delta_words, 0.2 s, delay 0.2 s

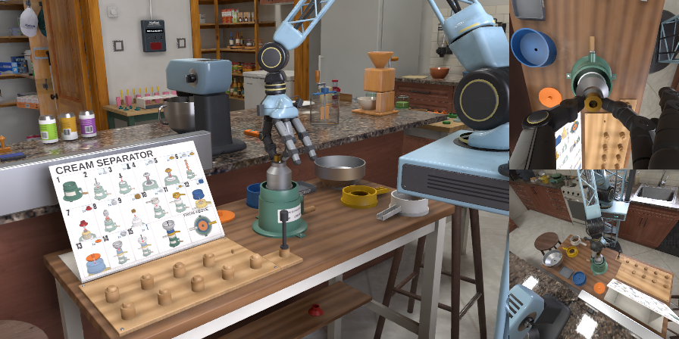R 62 352 1367, 4 100 -2, 59 -4 -80, 25, tips 0 -27 175, 30 113 166, 0 21 177, -30 113 166. Base. Camera 573, -1 28 96, 100 3 0

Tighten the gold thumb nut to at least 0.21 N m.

R left 1 away 1 cw 49 close 15t500513496i500487508m500482493r500487508 B500500500
